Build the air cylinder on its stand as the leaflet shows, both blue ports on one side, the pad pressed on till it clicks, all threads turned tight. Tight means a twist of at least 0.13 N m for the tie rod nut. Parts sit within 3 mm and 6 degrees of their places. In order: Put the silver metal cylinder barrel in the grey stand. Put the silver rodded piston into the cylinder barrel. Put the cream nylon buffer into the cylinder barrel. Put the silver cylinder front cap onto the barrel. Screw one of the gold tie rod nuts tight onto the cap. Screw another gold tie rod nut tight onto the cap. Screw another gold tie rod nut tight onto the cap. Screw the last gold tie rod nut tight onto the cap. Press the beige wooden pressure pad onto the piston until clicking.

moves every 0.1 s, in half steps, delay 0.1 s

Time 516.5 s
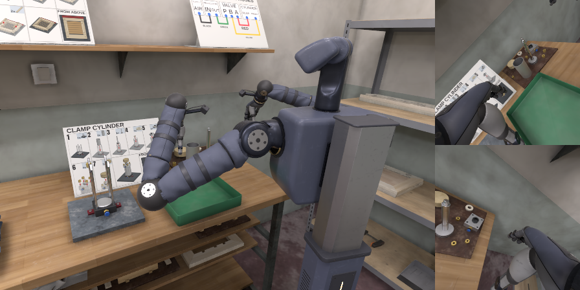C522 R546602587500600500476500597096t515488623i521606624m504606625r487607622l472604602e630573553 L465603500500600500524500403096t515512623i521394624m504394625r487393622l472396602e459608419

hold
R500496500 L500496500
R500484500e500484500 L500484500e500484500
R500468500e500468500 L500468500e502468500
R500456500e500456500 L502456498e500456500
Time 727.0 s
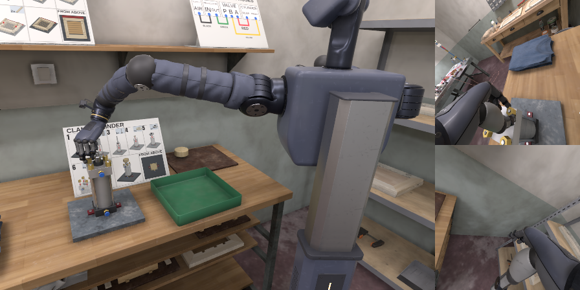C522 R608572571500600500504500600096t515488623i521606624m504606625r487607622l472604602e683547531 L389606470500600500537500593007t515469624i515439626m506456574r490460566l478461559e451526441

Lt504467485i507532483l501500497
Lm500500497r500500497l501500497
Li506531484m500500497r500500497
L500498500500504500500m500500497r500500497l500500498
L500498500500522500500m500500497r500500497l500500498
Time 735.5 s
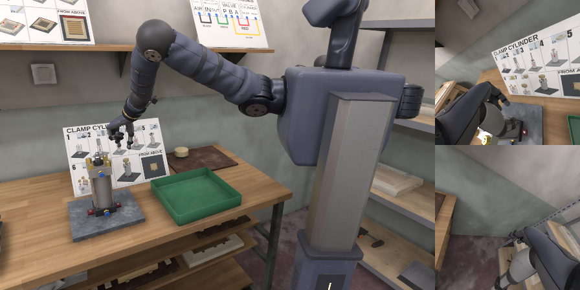C522 R608572571500600500504500600096t515488623i521606624m504606625r487607622l472604602e683547531 L415601494500600500592500461016t516475624i515432625m506457573r490460565l478461559e463506424

L550534589500524500500
L550534589500524500500
L552532589500524500500
L552532589502524500500
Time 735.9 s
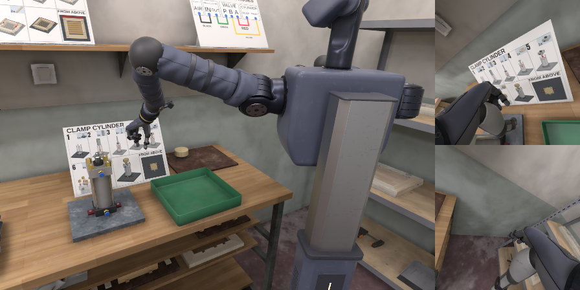C522 R608572571500600500504500600096t515488623i521606624m504606625r487607622l472604602e683547531 L426609514500600499583500445016t516475624i515432625m507456574r490460566l478461559e456516434

L554530589502524500500
L554528589500524500500
L554526589500524500500
L556522589502524500500
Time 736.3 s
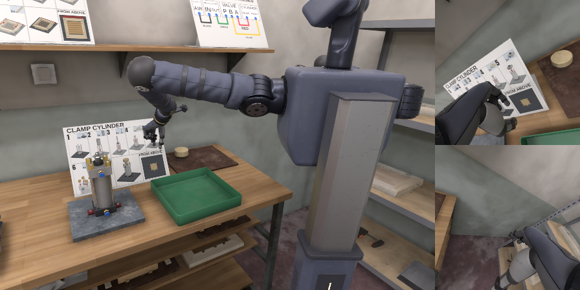C522 R608572571500600500504500600096t515488623i521606624m504606625r487607622l472604602e683547531 L438616534500600499572499430016t516475624i515432625m507456574r490460566l478461559e450529446

L558518589502524500500
L560516587500524500500
L558514589500524500500
L554514591500524500500
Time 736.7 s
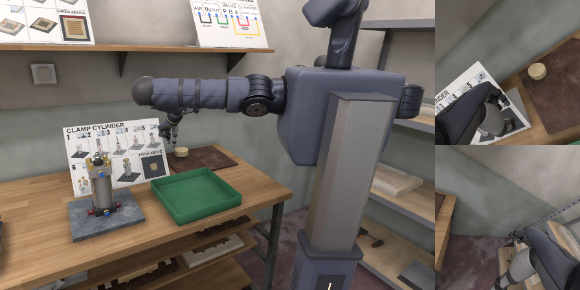C522 R608572571500600500504500600096t515488623i521606624m504606625r487607622l472604602e683547531 L451620554500600499558499418016t515475624i515432625m507456574r490460566l478461559e448544459

L539520596502524500500e518558573
L523530597502524500500
L507538596502524500500
L498544592500522500500
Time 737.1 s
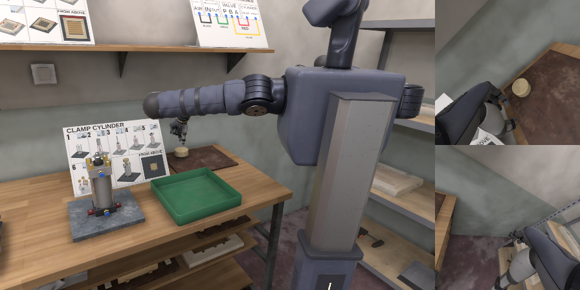C522 R608572571500600500504500600096t515488623i521606624m504606625r487607622l472604602e683547531 L459625575500600499542499409016t515475624i515432625m507456574r490460566l478461559e452558475

L488540582502520500500
L485536569502516500500
L483530553502512500500
L484522539502508502500
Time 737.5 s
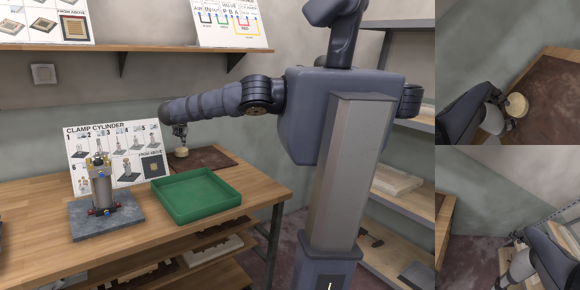C522 R608572571500600500504500600096t515488623i521606624m504606625r487607622l472604602e683547531 L458634593501600499527499404016t515475624i515432625m507456574r490460566l478461559e461568491

L487516525
L491510516
L496506508500500500500
hold
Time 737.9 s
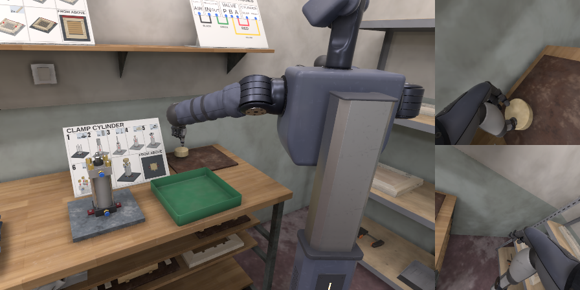C522 R608572571500600500504500600096t515488623i521606624m504606625r487607622l472604602e683547531 L455638600500600499523499403016t515475624i515432625m507456574r490460566l478461559e467571499

hold
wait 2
Li500498501m500500501
Lt499508502i500489502m499500511r500501505l501500501
Lt499522502i503476502m498486535r499499525l502502515
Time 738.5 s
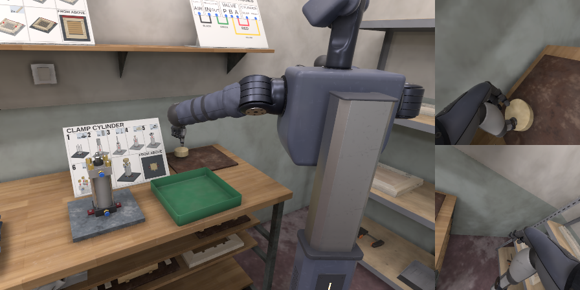C522 R608572571500600500504500600096t515488623i521606624m504606625r487607622l472604602e683547531 L455638600500600499523499403017t515475624i515431626m507456574r490460566l478461559e467571499

Lt500531499i502473499m497463546r496473550l499490538
Lt500528496i504476496m498443536r497443549l493459546
Lt500517497i504485497m500458516r499442527l491439527
Lm500476501r501466506l495451505
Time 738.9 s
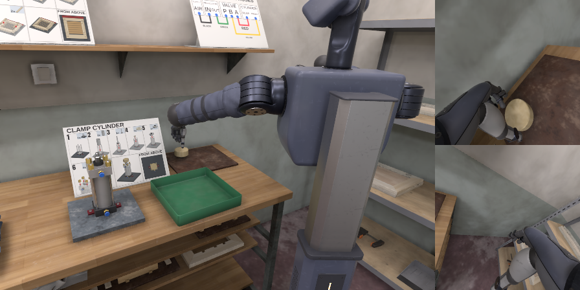C522 R608572571500600500504500600096t515488623i521606624m504606625r487607622l472604602e683547531 L455638600500600499523499403078t515505625i517402626m504422623r487435618l477450600e467571499

Lm500488499r501483498l499475495
Lr500491498l501491496
L500506500l501496498
L500518500l500496498
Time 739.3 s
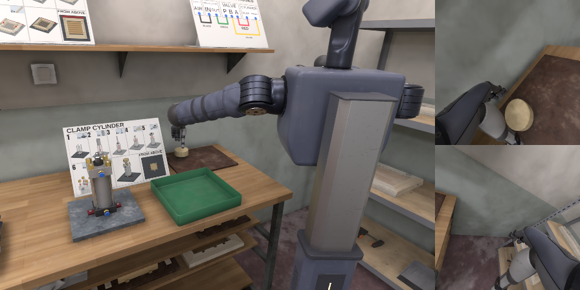C522 R608572571500600500504500600096t515488623i521606624m504606625r487607622l472604602e683547531 L455638600500600499523499403096t515512623i521396625m504394625r488396622l472399604e467571499

L500530500
L500540500
L500540500
L502536500
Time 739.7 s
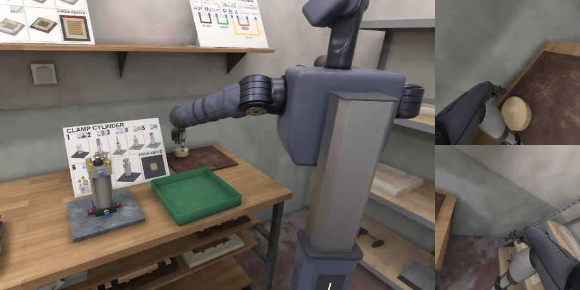C522 R608572571500600500504500600096t515488623i521606624m504606625r487607622l472604602e683547531 L455644600500600499523499403096t515512623i521396625m504394625r488394621l472395602e469573501

L500526500
L500516500
L500508500
hold
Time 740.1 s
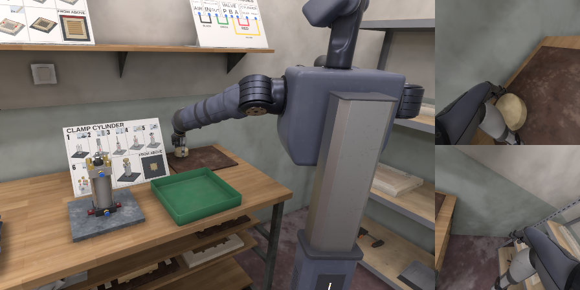C522 R608572571500600500504500600096t515488623i521606624m504606625r487607622l472604602e683547531 L455650600500600499523499403096t515512623i521396625m504394625r488394621l472395602e472576502

L500500500
hold
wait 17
Lt500492501i500503501m500504500r500504500l500502501
Lt500490501i500505501m500505500r500506500l500503502
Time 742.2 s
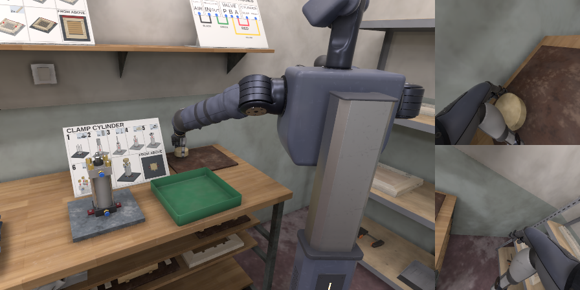C522 R608572571500600500504500600096t515488623i521606624m504606625r487607622l472604602e683547531 L455651600500600499523499403096t515512623i521396625m504394625r488394621l472396602e472576502

Lm500505500r500506500
Lt500494500m500506500r500506500
Lt500493500i501494498m500505500r500506500l500503502
Lt500493500m500505500r500506500l500504502
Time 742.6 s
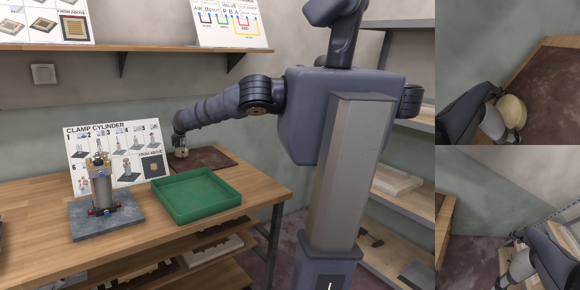C522 R608572571500600500504500600096t515488623i521606624m504606625r487607622l472604602e683547531 L455651600500600499523499403083t515500624i520404627m504401625r488402621l472399604e472576502

Lt500493500m500505500r500506500
Lt500492500m500505500r500506500l500502501
Lt500498500m500505500r500506500l500502501
Lt500498500m500501500r500500501l500503501
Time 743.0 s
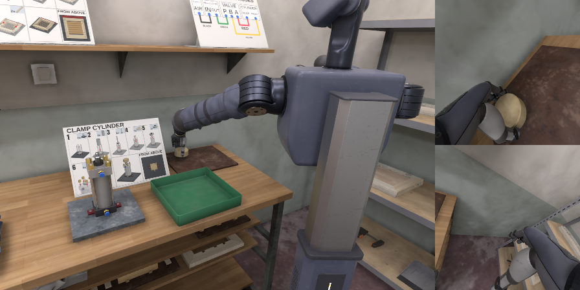C522 R608572571500600500504500600096t515488623i521606624m504606625r487607622l472604602e683547531 L455651600500600499523499403075t515494624i521401626m504406625r488410621l472402606e472577502

Lt501481499i500505501m500505500r500496500
Lt502461494i499516503m500510500
Lt504447484i499524502m500516498
Lt504449484
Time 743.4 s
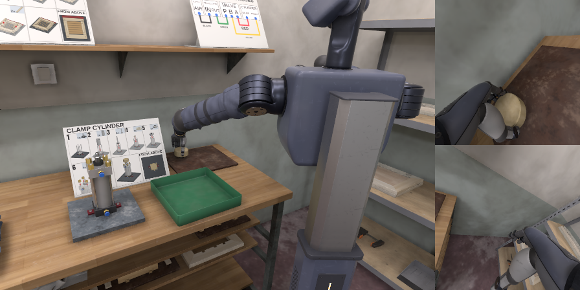C522 R608572571500600500504500600096t515488623i521606624m504606625r487607622l472604602e683547531 L455651600500600499523499403070t515490625i521404627m504406625r488407621l472405607e472576502

Lt504450483i499524501m501520498r500501500l501501501
Lt504452484m501522498
hold
hold
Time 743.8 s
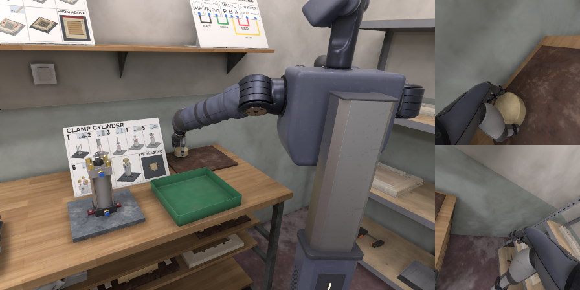C522 R608572571500600500504500600096t515488623i521606624m504606625r487607622l472604602e683547531 L455651600500600499523499403068t516487625i521404627m503405625r488408621l473406607e472576502

hold
L500482498
L500460492500496500500e473476483
L503436478502490500500e454462462
L510422456500486500500
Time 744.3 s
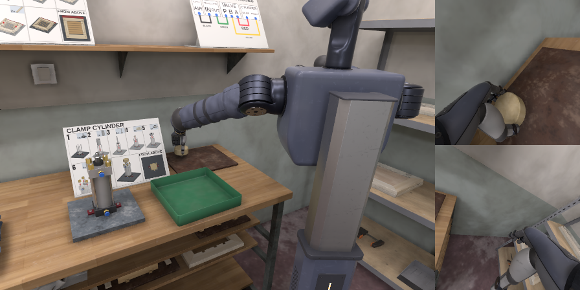C522 R608572571500600500504500600096t515488623i521606624m504606625r487607622l472604602e683547531 L455647600500600499524499403068t516487625i521404627m503405625r488408621l473406608e470574500

L513422435500482500500
L516428419500480498500
L518438411500480498500
L519446407500478500500
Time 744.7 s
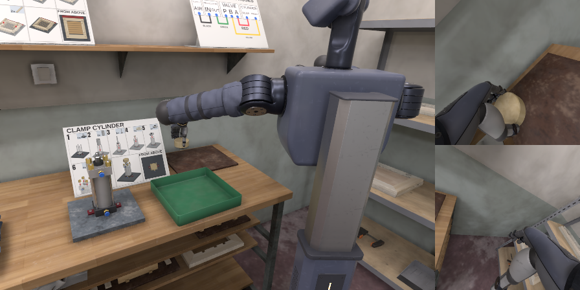C522 R608572571500600500504500600096t515488623i521606624m504606625r487607622l472604602e683547531 L458631587500600500537500407068t516487625i521404627m503405625r488408621l473406608e457565485

L517450403498478500500
L513452401498478498500t502453484
L503454400498478498500
L493454400498478500500
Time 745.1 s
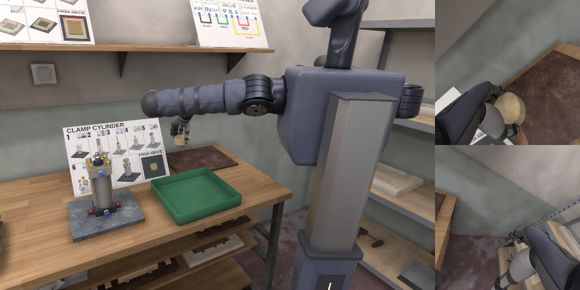C522 R608572571500600500504500600096t515488623i521606624m504606625r487607622l472604602e683547531 L461620566500600500552500414068t515487625i521404627m503405625r488408621l473406608e450553469

L481456401498480500500
L471458402498480498500
L463458404498478498500e510422422
L456458408498478500500e518424423
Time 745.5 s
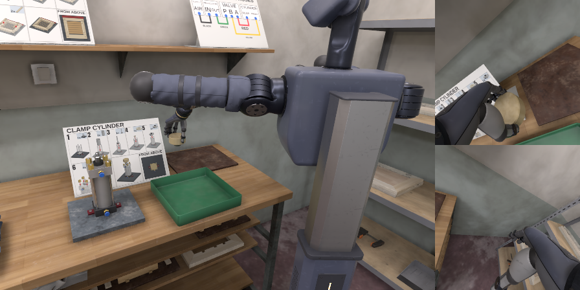C522 R608572571500600500504500600096t515488623i521606624m504606625r487607622l472604602e683547531 L458610544500600500565500424068t514487625i521404627m503404625r488408621l473406608e449536452

L450460409500478500500e526428423
L444462411500478500500e532432423
L440462415498478500500
L438464417498480500500
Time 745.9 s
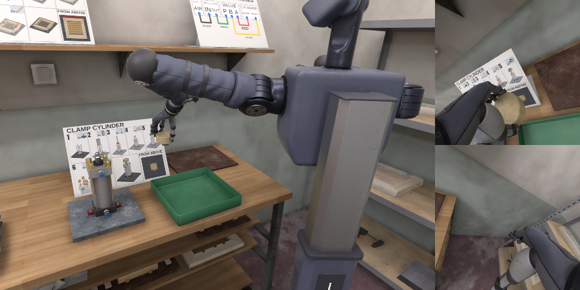C522 R608572571500600500504500600096t515488623i521606624m504606625r487607622l472604602e683547531 L447602524500600500577500436068t514487625i521404627m503404625r488408621l473406608e454520435

L436466419500480500500
L434464421500478500500
L432466423498478500500
L430468423498478500500
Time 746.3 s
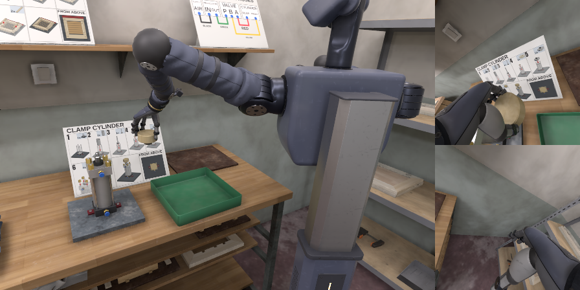C522 R608572571500600500504500600096t515488623i521606624m504606625r487607622l472604602e683547531 L433594506500600500586500449068t514487625i521404627m503404625r488408621l473406608e463509421

L430468423500478500500
L430470423500478502500
L430474423500478502500
L432476425500480500500e519496479
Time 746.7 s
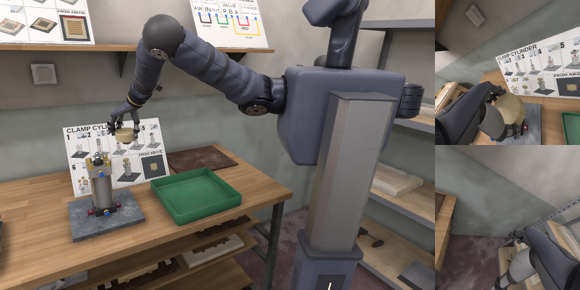C522 R608572571500600500504500600096t515488623i521606624m504606625r487607622l472604602e683547531 L417587488500600500594500465068t514487625i521404627m503404625r488408621l473406608e471502414

L439482431498482500500e513500485
L447490439498484502500
L458502454500490502500
L470510466500494500500
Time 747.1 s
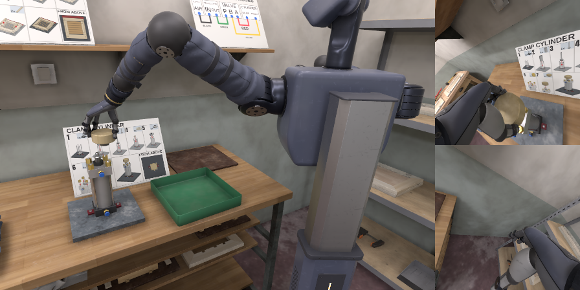C522 R608572571500600500504500600096t515488623i521606624m504606625r487607622l472604602e683547531 L404584473500600499598500478068t514487625i521404627m503404625r488408621l473406608e474501411

L483514479
L492514492500498500500
hold
hold
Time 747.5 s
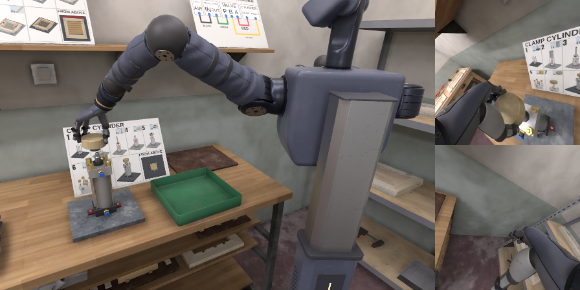C522 R608572571500600500504500600096t515488623i521606624m504606625r487607622l472604602e683547531 L399587468500600500598499481068t514487625i521404627m503404625r488408621l473406608e473503410

L502498500
hold
hold
L504502500498500500500
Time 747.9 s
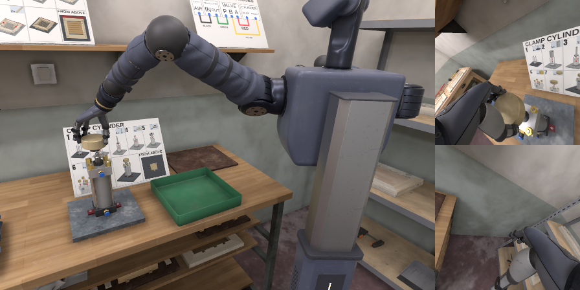C522 R608572571500600500504500600096t515488623i521606624m504606625r487607622l472604602e683547531 L399587468500600500598500481068t514487625i521404627m503404625r488408621l473406608e473503411

L508506502498500498500
L506510502498500496500
L504512502
L502514500498500500500
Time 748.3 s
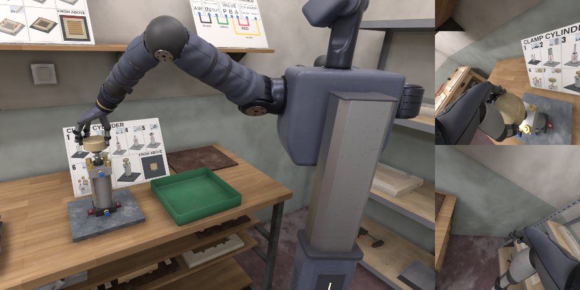C522 R608572571500600500504500600096t515488623i521606624m504606625r487607622l472604602e683547531 L400589468502600498598497481068t514487625i521404627m503404625r488408621l473406608e473503411

L502516500
L500514500
L500512500
hold
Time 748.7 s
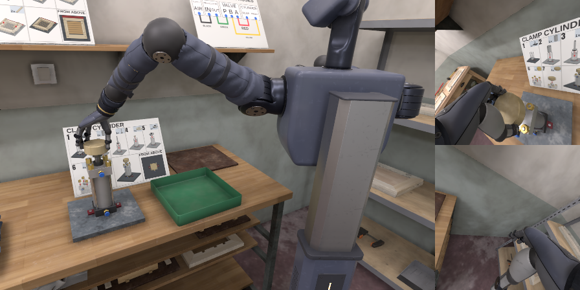C522 R608572571500600500504500600096t515488623i521606624m504606625r487607622l472604602e683547531 L400592468502600498598497481068t514487625i521404627m503404625r488408621l473406608e471504412

hold
hold
L500508500
L500514498
L502520498
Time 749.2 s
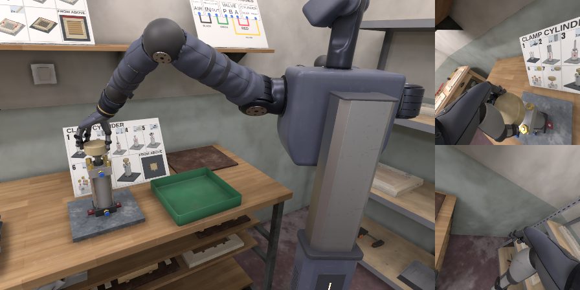C522 R608572571500600500504500600096t515488623i521606624m504606625r487607622l472604602e683547531 L400593469502600498598498481068t514487625i521404627m503404625r488408621l473406608e471505412

L500526500
L500530500
L500532498t506452483m501520499
L500534498498500496500
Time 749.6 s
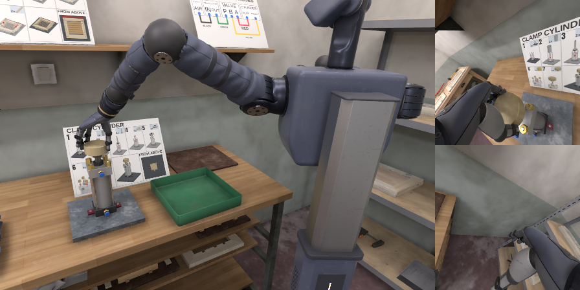C522 R609572571500600500504500600096t515488623i521606624m504606625r487607622l472604602e683547531 L400593469501600498598499481068t514487624i521404627m503404625r488408621l473406608e470505413

hold
hold
L498522500
L498512500
L498504500
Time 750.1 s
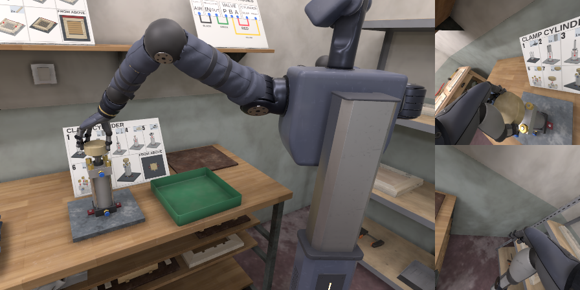C522 R609572570500600500504500600096t515488623i521606624m504606625r487607622l472604602e683547531 L401593468501600498598499481068t514486624i521403626m504403625r488408621l473406608e470505413

L500494500
L500488500
L500484500
L500484500
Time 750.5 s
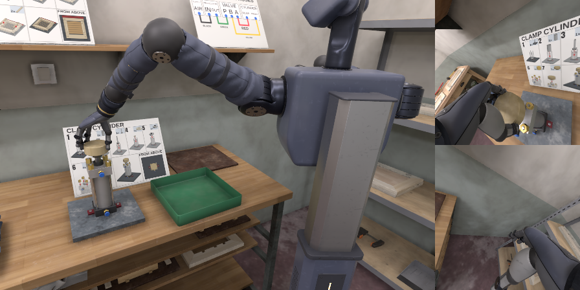C522 R608572571500600500504500600096t515488623i521606624m504606625r487607622l472604602e683547531 L400593468503600497598497481068t516486624i521403626m504403625r488408621l473406608e471504413

hold
L502490500
L502492500
hold
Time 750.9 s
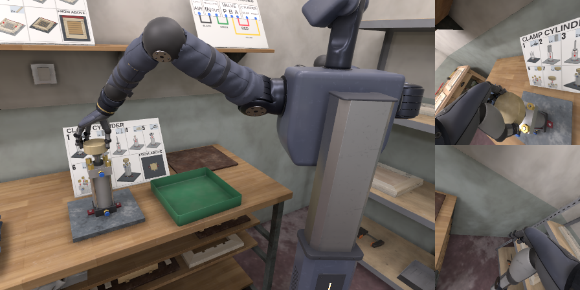C522 R608572571500600500504500600096t515488623i521606624m504606625r487607622l472604602e683547531 L400591468503600497598497481068t516486624i521403626m504403625r488408621l473406608e471504412

hold
L502498500t503452483i499525502
L502504500
L502506500
L502504500
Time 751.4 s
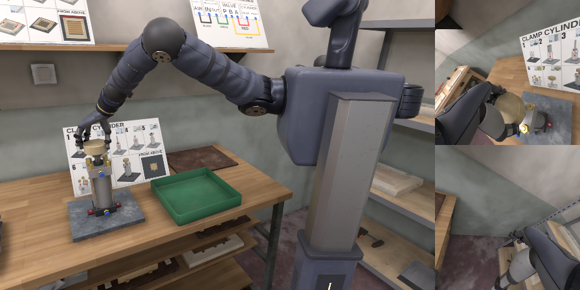C522 R608572571500600500504500600096t515488623i521606624m504606625r487607622l472604602e683547531 L400592468503600497598497482068t515486624i521403627m504403625r488408621l473406608e471504413

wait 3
Lt502463490i499519502m501515499
Lt500487498i500506501m500505500
L500500500t500501500i500499500m500499500r500499500l500499500
Lt500502500i500498500m500498500r500497500l500498499
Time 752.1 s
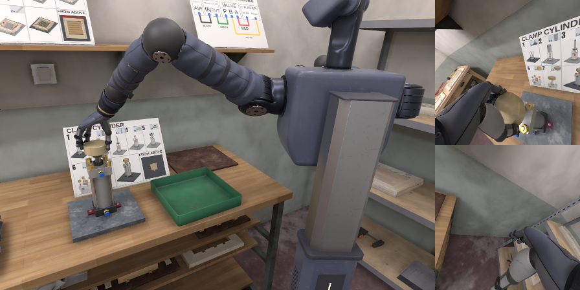C522 R608572571500600500504500600096t515488623i521606624m504606625r487607622l472604602e683547531 L400593468502600497598497482069t515487624i521403626m504403625r488408621l473406608e471505413

Lt500502500i500497500m500497501r500496500l500497499
L502496500t500503499m500496500r500495500l500495498
L502486500t501516499i500497499m500493500r500489500l499490495
L502470498t500521499i500496499
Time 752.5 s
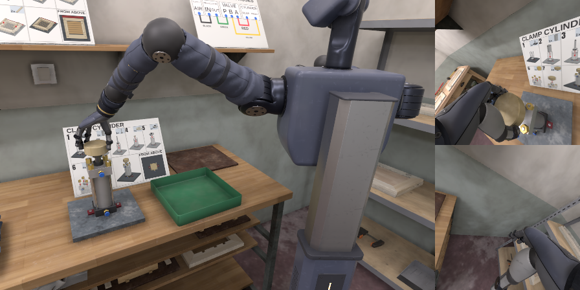C522 R608572571500600500504500600096t515488623i521606624m504606625r487607622l472604602e683547531 L400592469502600497598497481077t515491624i522399626m504399625r488404621l473404607e471504413

L500446498t500514500i499495498r500496500l499496498
L502428498t500503500r500503500l499500500
L515422483m500502500l500502501
L528428469m500504500
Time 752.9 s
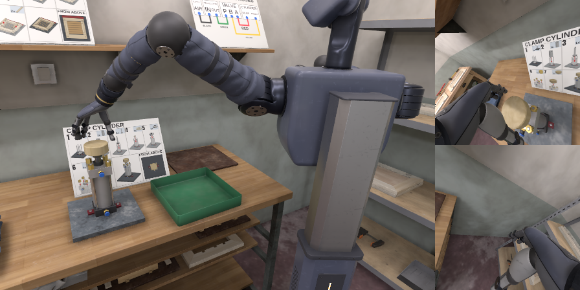C522 R608572571500600500504500600096t515488623i521606624m504606625r487607622l472604602e683547531 L400582468502600497598497482096t515509624i521395624m504394625r488396622l472398604e475501411

L530454465t500499500m500505500e542500456
L526482467e521562433
L522494469i500502501e506620418
L519496471i500504501e502646426
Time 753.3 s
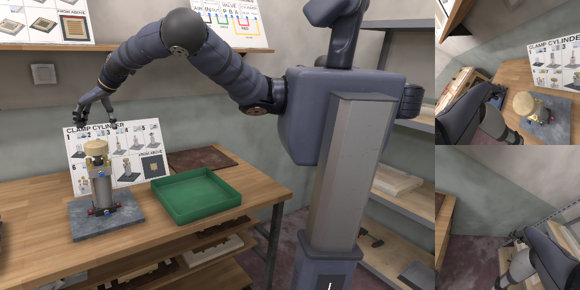C522 R608572571500600500504500600096t515488623i521606624m504606625r487607622l472604602e683547531 L407571461502600497598497481096t515507624i521394624m504399625r488399622l472400605e483503400

L522496469i500506501e499660448
Re500502500 L528496467e499666470
L532494465e498662494
L530494467e497640512
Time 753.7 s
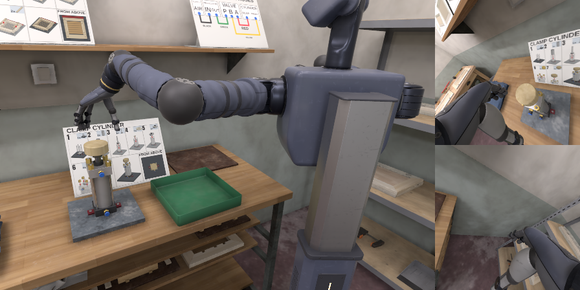C522 R608572570500600500504500600096t515488623i521606624m504606625r487607622l472604602e683547531 L412570454502600498598497481092t515507624i521400625m504399625r488399622l472400605e483538388

L523498471e497610522
L517500479e497576522
L511498487e497544516
L506498494
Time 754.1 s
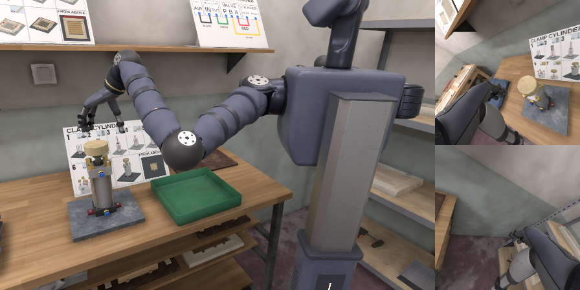C522 R608572571500600500504500600096t515488623i521606624m504606625r487607622l472604602e683547531 L417570448502600498598497482092t515507624i521400625m504399625r488399622l472400605e483563391

hold
hold
hold
hold
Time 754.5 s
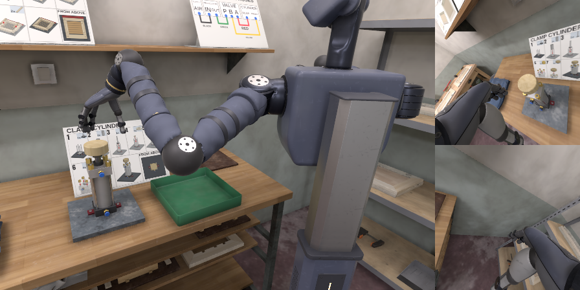C522 R608572571500600500504500600096t515488623i521606624m504606625r487607622l472604602e683547531 L418569447502600497598497481092t515507624i521400625m504399625r488399622l472400605e483565392

hold
hold
hold
hold
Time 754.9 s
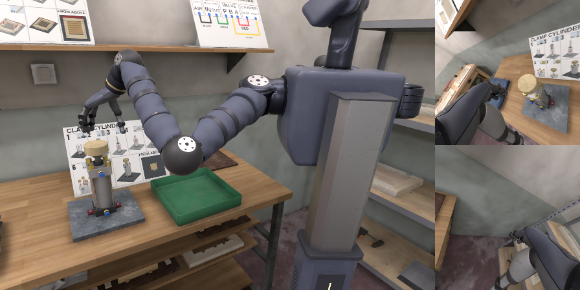C522 R608572571500600500504500600096t515488623i521606624m504606625r487607622l472604602e683547531 L418569447503600497598497481092t515507624i521400625m504399625r488399622l472400605e483565392

hold
hold
hold
hold
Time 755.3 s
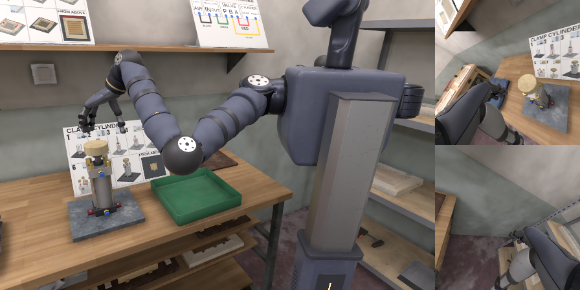C522 R608572571500600500504500600096t515488623i521606624m504606625r487607622l472604602e683547531 L418569447502600497598497481092t515507624i521400625m504399625r488399622l472400605e483565392

done
